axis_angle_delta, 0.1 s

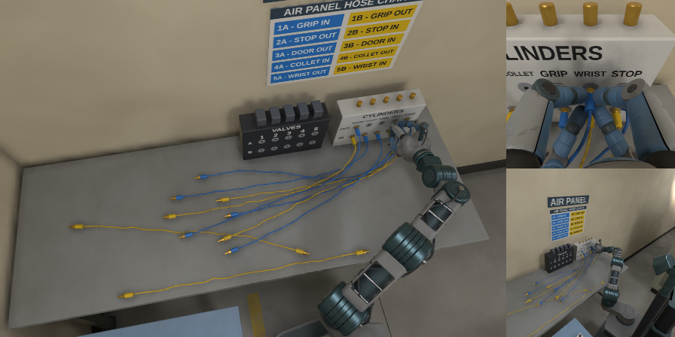R 687 -382 117, 90 -14 -41, -40 -65 -65, 16, tips 0 -18 156, 17 0 155, 0 17 156, -17 0 155. Base. Camera 176 332 1226, 43 -16 -89, -33 -94 1

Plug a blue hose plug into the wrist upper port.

position: 0.0 0.0 0.0; gripper: 1.4; thumb: 0.0 0.2 0.1; index: 0.0 0.0 0.2; middle: 0.0 -0.1 0.2; ring: -0.4 0.0 0.2
base: 0.0 0.0 0.0
